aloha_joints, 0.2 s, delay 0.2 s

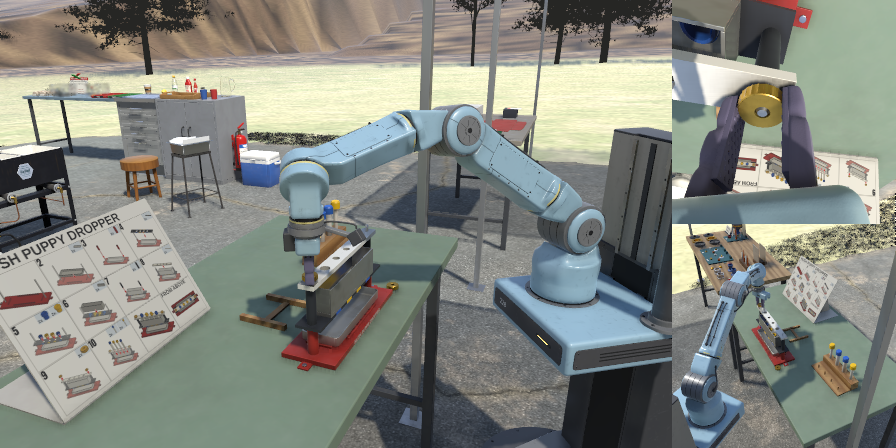R joints -7 49 11 58 -35 90 1, 693 140 184, -1 -1 -100, 17 99 -1, 27. Torso joints 514. Camera 799 1012 596, -17 -93 -33, -98 19 -2
[-0.130, 0.847, 0.199, 1.007, -0.618, 1.564, 0.014, 0.37, 0.514]

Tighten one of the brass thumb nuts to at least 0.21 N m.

[-0.202, 0.864, 0.001, 0.965, -0.461, 1.578, 0.809, 0.24, 0.514]
